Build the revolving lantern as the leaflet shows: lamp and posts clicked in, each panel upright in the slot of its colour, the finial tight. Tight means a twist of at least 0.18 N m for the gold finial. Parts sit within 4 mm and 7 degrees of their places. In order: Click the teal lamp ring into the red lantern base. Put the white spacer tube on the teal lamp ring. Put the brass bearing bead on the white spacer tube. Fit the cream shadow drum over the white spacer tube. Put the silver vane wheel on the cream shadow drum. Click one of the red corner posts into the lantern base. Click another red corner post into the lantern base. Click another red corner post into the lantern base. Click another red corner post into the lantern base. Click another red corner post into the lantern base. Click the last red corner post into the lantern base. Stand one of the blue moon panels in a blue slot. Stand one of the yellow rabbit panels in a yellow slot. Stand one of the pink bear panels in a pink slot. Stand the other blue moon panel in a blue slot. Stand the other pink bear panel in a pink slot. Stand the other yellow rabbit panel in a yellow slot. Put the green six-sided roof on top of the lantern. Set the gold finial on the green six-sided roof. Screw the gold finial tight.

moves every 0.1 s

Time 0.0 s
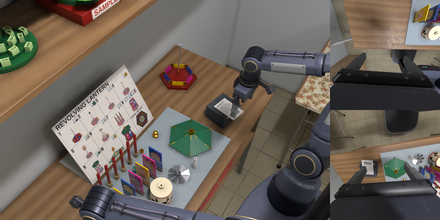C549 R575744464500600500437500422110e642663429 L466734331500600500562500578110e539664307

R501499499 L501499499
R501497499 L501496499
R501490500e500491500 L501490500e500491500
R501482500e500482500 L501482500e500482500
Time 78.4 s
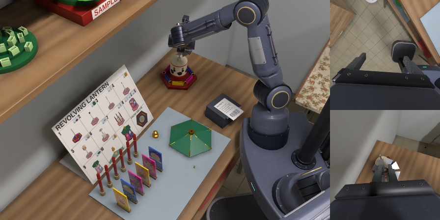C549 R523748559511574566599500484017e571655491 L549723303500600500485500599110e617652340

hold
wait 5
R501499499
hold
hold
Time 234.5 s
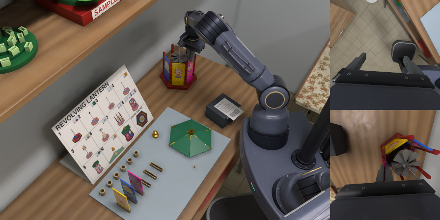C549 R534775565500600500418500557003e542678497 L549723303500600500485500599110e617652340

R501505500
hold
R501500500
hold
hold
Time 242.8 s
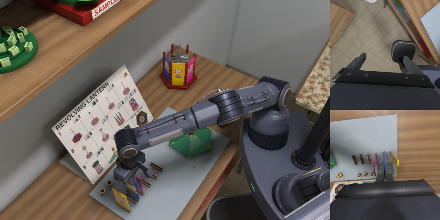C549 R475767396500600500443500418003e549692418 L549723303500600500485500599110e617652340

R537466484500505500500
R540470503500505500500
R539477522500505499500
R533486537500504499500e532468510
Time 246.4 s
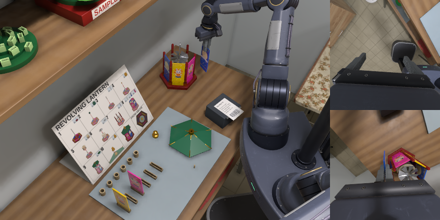C549 R552763569500600499412500453003e608672530 L549723303500600500485500599110e617653340

R479524538501503501500
R482518527501503500500
R487511517
R493504508
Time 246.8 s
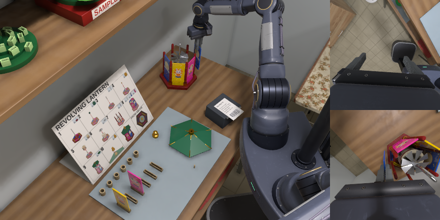C549 R543773584501600500410500457003e603686541 L549723303500600500485500599110e617653340

hold
hold
R500498499
hold
R500499499
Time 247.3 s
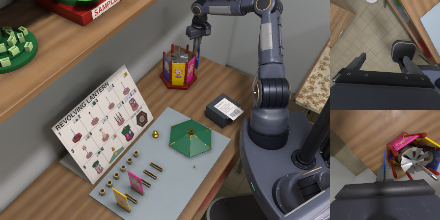C549 R543773585500600500410500457003e602686542 L549723303500600500485500599110e617653340

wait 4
R501499498
hold
hold
hold
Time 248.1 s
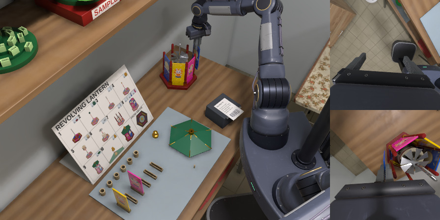C549 R543773584500600500410500457003e602686542 L549723303500600500485500599110e617653340

R492499494e493498499
R484500490e489499499
R486500491
R492500495
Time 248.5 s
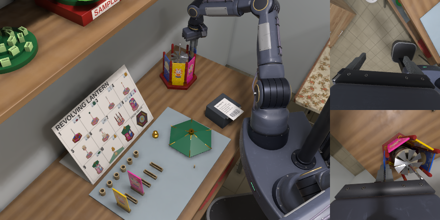C549 R538773581500600500410500457003e599686541 L549723303500600500485500599110e617653340

R496499497
R497499497
R499500498
R500501499
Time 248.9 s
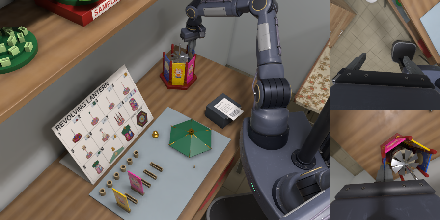C549 R536773580500600500410500457003e598686542 L549723303500600500485500599110e617653340

R501503500
R501504500
R501505499
R501505499
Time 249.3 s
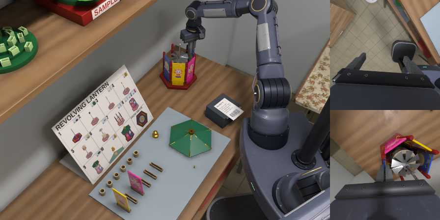C549 R536775580500600500410500457003e598687542 L549723303500600500485500599110e617653340

hold
hold
hold
R501504499
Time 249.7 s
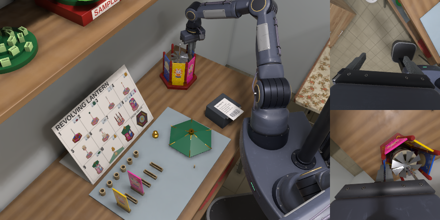C549 R536776580500600500410500457003e598688542 L549723303500600500485500599110e617653340

R501508499500500501510
R501506499e503506504
hold
hold
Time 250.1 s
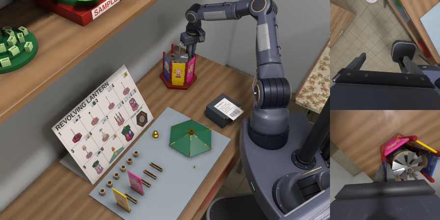C549 R536779580500600500410500457013e598689544 L549723303500600500485500599110e617652340

R501499500500500500500
hold
hold
hold
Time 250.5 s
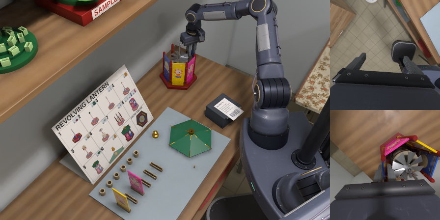C549 R536779580500600500410500457013e598690544 L549723303500600500485500599110e617652340

R501487499
R501475498
R504464491500495500500
R507462482500490500500
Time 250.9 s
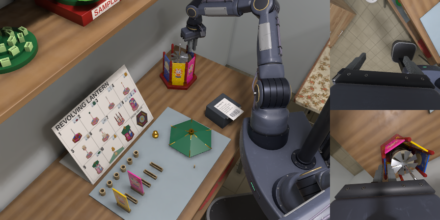C549 R536770579500600500411500454013e600685541 L549723303500600500485500599110e617652340

R510467474500486500500
R511476470500483500500
R511482469500482500500
R511484468500482500500
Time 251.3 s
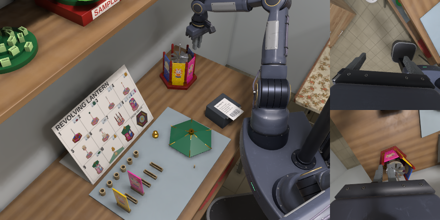C549 R541758567500600501425500434013e606673531 L549723303500600500485500599110e617652340

R511484468499483500500e507475473
R511484466499483500500e505474469
R509484462500483500500
R506484458500484500500
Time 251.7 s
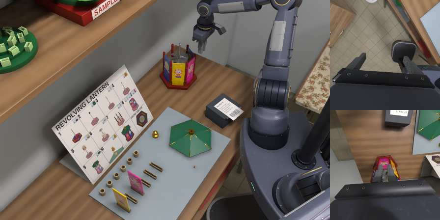C549 R545751552499600501444500417013e608661518 L549723303500600500485500599110e617652340

R501487457499488499500e495477462
R497491460499494499500e504492484
R492492461
R487493459500502500500
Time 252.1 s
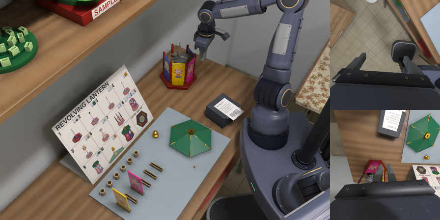C549 R543747534500600500454500411013e610656508 L549723303500600500485500599110e617652340

R480495454500506500500
R476497453499509500500
R474497454499511501500
R474498455500512501500
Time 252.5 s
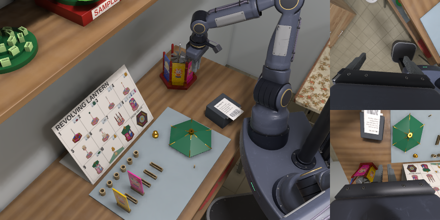C549 R533745514500600500444500417013e603653503 L549723303500600500485500599110e617652340

R475498456500512500500
R475498456499512500500
R474498456499512501500
R476498458499511501500
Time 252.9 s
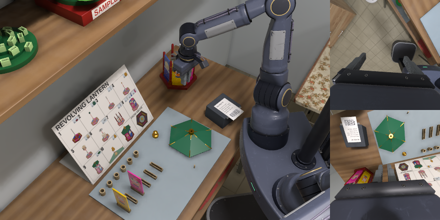C549 R522745495500600501429501429013e591650492 L549723303500600500485500599110e617652340

R479498463499510500500
R485498474500507500500
R492498484500504501500e492499486
R497499493
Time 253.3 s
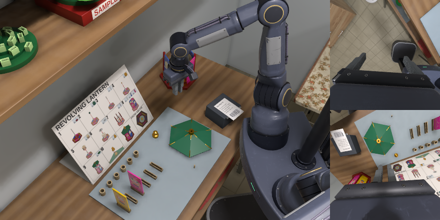C549 R515744482500600501422501438013e584650483 L549723303500600500485500599110e617652340

hold
hold
hold
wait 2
R502500502
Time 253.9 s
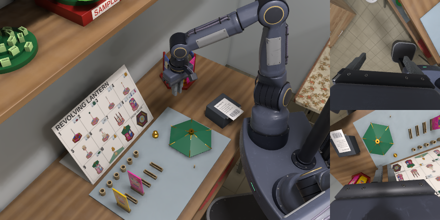C549 R514744482500600500422500438013e584650483 L549723303500600500485500599110e617652340

hold
hold
hold
R495501487499499499505
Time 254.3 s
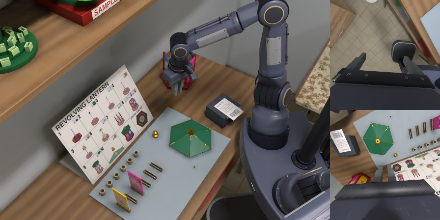C549 R515745482500600500422500438013e584650483 L549723303500600500485500599110e617652340

R488503472499497499500
R483508463499496499500
R481512459498496499500
R479515458498495499500
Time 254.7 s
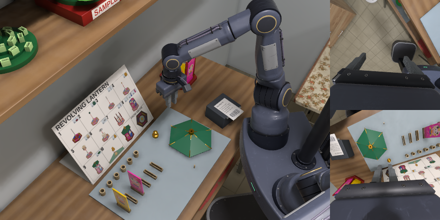C549 R508748467502600498425501434018e575651473 L549723303500600500485500599110e617652340

R479516458498495499500
R479517460498495499500
R479518461498495499500
R479518461498495499500
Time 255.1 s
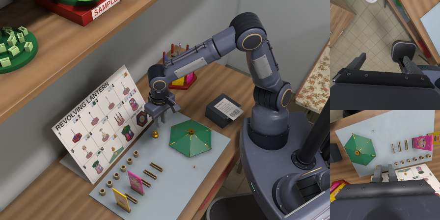C549 R498756449505600497430501428018e562658461 L549723303500600500485500599110e617652340

R479518461498495499500
R478518460498495499500
R479518460498496499500
R479517461497496499500
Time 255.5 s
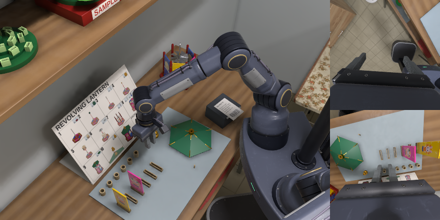C549 R488764431507600495436501424018e551668450 L549723303500600500485500599110e617652340

R478517460498495498500
R478516463498495499500
R480514465498496499500
R485509473499497499500
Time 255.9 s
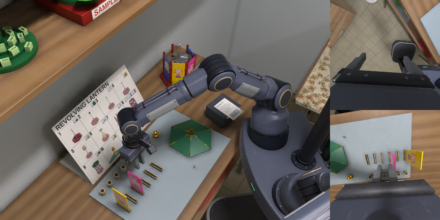C549 R479771414511599493441501419018e541681441 L549723303500600500485500599110e617652340

R490506481499498500500
R495502491
hold
hold
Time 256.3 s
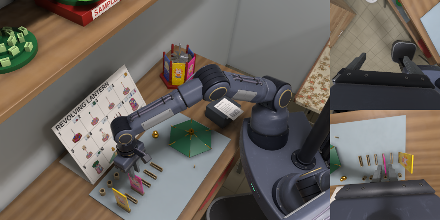C549 R476773409511599492443500418018e538687439 L549723303500600500485500599110e617652340

R501500502
hold
hold
hold
hold
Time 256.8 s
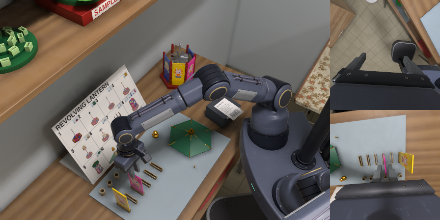C549 R476773409511599492443500418018e538687439 L549723303500600500485500599110e617652340

R501506501500499500500
R500513501
R500517501
R501515502
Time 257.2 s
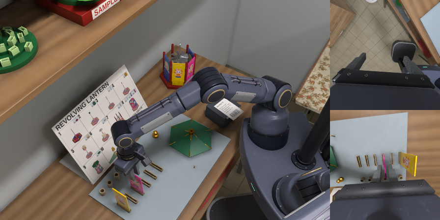C549 R475779409511599492443500418018e537689438 L549723303500600500485500599110e617652340

R504509505
R506502508
hold
R502499503500499500500
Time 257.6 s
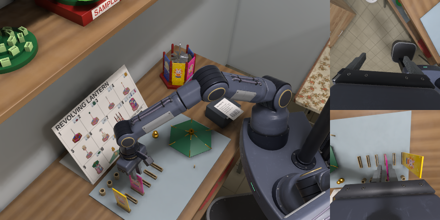C549 R477780411511599492443500418018e537688439 L549723303500600500485500599110e617652340

hold
R501499501500500500482
hold
hold
hold
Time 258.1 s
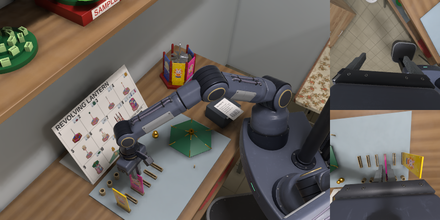C549 R477780411512599493444500417004e537688439 L549723303500600500485500599110e617652340

hold
hold
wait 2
R501484501
R501470505500499500500
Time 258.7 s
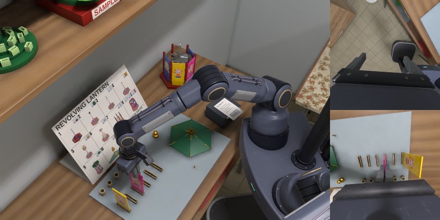C549 R477778411511599493444500417003e538687439 L549723303500600500485500599110e617652340

R505473524500494500500e508482512
R508484544500489500500e507479521
R509488554499487500500e506479528
R510488556500486500500
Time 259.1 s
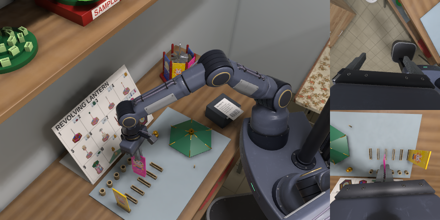C549 R479769426512599493456499410003e541678448 L549723303500600500485500599110e617652340

R510488554501486500500
R510487554501486499500
R510487554500487499500
R510487555500487500500
